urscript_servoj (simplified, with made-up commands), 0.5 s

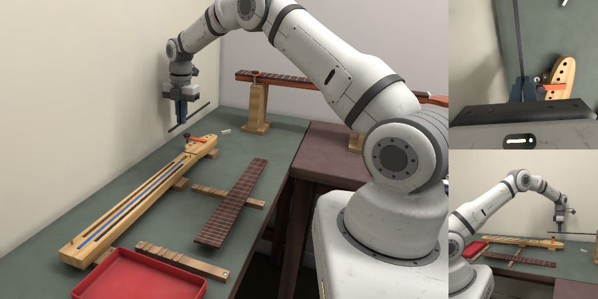R joints 43 57 60 0 63 57, 573 -480 910, 0 0 -100, -98 18 0, 5. Torso joints 512. Camera 281 487 1283, 13 -89 -43, -99 -16 4
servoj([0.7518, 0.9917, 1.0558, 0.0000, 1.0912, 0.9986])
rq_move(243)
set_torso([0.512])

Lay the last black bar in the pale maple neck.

servoj([0.5941, 0.7871, 1.4539, -0.0125, 0.8942, 1.1822])
rq_move(255)
